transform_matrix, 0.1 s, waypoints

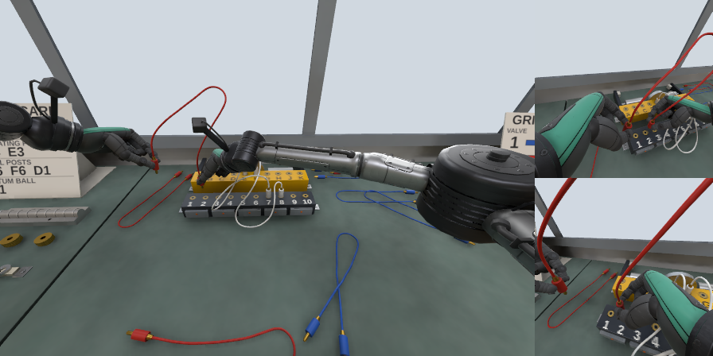R 635 157 117, 0 67 -75, 100 0 0, 4, tips 16 32 124, 17 57 125, 7 45 63, -10 43 56, -22 42 51. L 614 261 185, -1 -67 -74, -100 2 0, 3, tips 15 -33 124, 16 -58 126, 7 -45 63, -10 -43 56, -22 -41 51. Base. Camera 192 -4 428, 81 -4 -58, -4 -100 1
right matrix: -0.002 1.000 0.002 0.635 0.747 0.000 0.665 0.157 0.665 0.003 -0.747 0.117; gripper: 0.004; thumb: 0.016 0.032 0.124; index: 0.017 0.057 0.125; middle: 0.007 0.045 0.063; ring: -0.010 0.043 0.056; little: -0.022 0.042 0.051
left matrix: -0.016 -1.000 -0.015 0.614 -0.739 0.022 -0.673 0.261 0.673 0.000 -0.739 0.185; gripper: 0.003; thumb: 0.015 -0.033 0.124; index: 0.016 -0.058 0.126; middle: 0.007 -0.045 0.063; ring: -0.010 -0.043 0.056; little: -0.022 -0.041 0.051
base: 0.000 0.000 0.000

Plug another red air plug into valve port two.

right matrix: -0.001 1.000 0.002 0.635 0.747 0.000 0.665 0.156 0.665 0.002 -0.747 0.091; gripper: 0.000; thumb: 0.018 0.048 0.119; index: 0.019 0.041 0.120; little: -0.021 0.042 0.051
left matrix: -0.002 -1.000 -0.004 0.616 -0.715 0.004 -0.699 0.261 0.699 0.002 -0.715 0.152; gripper: 0.001; thumb: 0.016 -0.043 0.121; index: 0.018 -0.047 0.122; middle: 0.007 -0.045 0.064; ring: -0.011 -0.043 0.057; little: -0.022 -0.042 0.051
